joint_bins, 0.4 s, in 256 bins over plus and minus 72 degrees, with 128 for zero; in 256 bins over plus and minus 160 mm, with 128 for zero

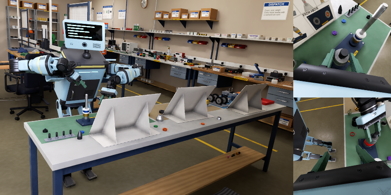R joints 139 65 -96 119 -46 66 -50, 409 -168 1052, -10 68 -73, 99 15 1, 84. L joints 126 21 -101 98 -101 40 24, 562 -65 941, 34 -59 -73, -87 -50 0, 46. Torso joints 379. Base. Camera 2012 -873 1438, -75 62 -25, 62 78 9

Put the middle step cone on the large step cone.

129 128 128 128 128 128 128 195 129 128 128 128 128 128 128 143 126 128 128 128
